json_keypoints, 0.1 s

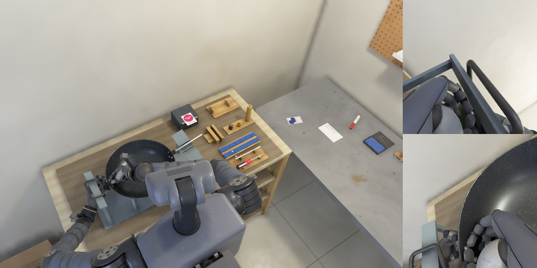R 554 115 176, 14 86 -48, 80 -39 -45, 0, tips 18 35 106, 20 53 107, 7 44 68, -10 40 60, -21 40 54. L 557 117 178, -4 -94 35, -99 -1 -14, 0, tips 17 -36 106, 19 -54 107, 7 -44 65, -10 -43 57, -22 -41 52. Base. Camera -294 184 1478, 52 -34 -78, -52 -85 2
{"right": {"points": [537.1, 11.1, 233.8, 546.4, 118.6, 180.5, 562.4, 110.9, 171.5], "thumb": [17.8, 34.6, 106.3], "index": [19.8, 53.0, 107.1], "middle": [6.7, 43.7, 67.5], "ring": [-9.6, 40.0, 60.1], "little": [-20.6, 40.0, 54.4]}, "left": {"points": [562.0, 229.2, 135.4, 547.2, 116.9, 176.1, 567.0, 117.1, 179.0], "thumb": [17.1, -35.9, 105.6], "index": [19.2, -54.3, 107.3], "middle": [6.6, -44.1, 65.0], "ring": [-9.8, -42.6, 57.5], "little": [-21.8, -41.4, 52.4]}, "base": [0.0, 0.0, 0.000]}

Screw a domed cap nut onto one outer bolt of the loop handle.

{"right": {"points": [537.3, 12.2, 233.8, 549.6, 120.8, 183.1, 559.1, 111.0, 168.5], "thumb": [18.4, 39.9, 103.6], "index": [20.2, 48.6, 105.0], "middle": [6.7, 43.7, 64.9], "ring": [-9.6, 41.0, 57.5], "little": [-20.6, 39.9, 52.6]}, "left": {"points": [561.6, 228.4, 136.3, 546.7, 116.0, 176.9, 566.6, 116.2, 179.8], "thumb": [18.8, -39.1, 104.5], "index": [19.8, -50.7, 105.5], "middle": [6.6, -44.1, 64.9], "ring": [-9.8, -42.7, 57.2], "little": [-21.5, -41.5, 52.5]}}
